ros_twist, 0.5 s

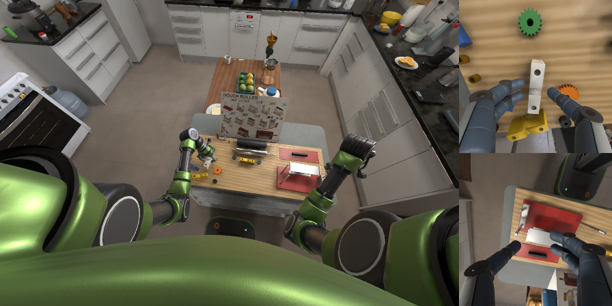R 428 -444 1163, 0 0 -100, -30 95 0, 46, tips 0 -32 145, 12 31 147, -12 31 147. L 485 195 966, 0 0 -100, -21 -98 0, 36, tips 0 27 145, 12 -26 146, -12 -26 146. Base. Head 8 62. Camera 97 8 1825, 46 6 -88, 13 -99 0

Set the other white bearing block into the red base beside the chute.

right_twist: {linear: {x: 0.000, y: 0.000, z: 0.000}, angular: {x: 0.00, y: 0.00, z: 0.00}}
right_gripper: {position: 0.046}
right_thumb: {thumb_x: 0.000, thumb_y: 0.000, thumb_z: 0.000}
right_index: {index_x: 0.000, index_y: 0.000, index_z: 0.000}
right_middle: {middle_x: 0.000, middle_y: 0.000, middle_z: 0.000}
left_twist: {linear: {x: -0.001, y: 0.000, z: -0.006}, angular: {x: 0.00, y: 0.00, z: 0.00}}
left_gripper: {position: 0.030}
left_thumb: {thumb_x: 0.000, thumb_y: -0.010, thumb_z: 0.000}
left_index: {index_x: 0.000, index_y: 0.008, index_z: 0.000}
left_middle: {middle_x: 0.000, middle_y: 0.008, middle_z: 0.000}
cmd_vel: {linear: {x: 0.000, y: 0.000}, angular: {z: 0.000}}
head: {pan: 0.00, tilt: 0.00}
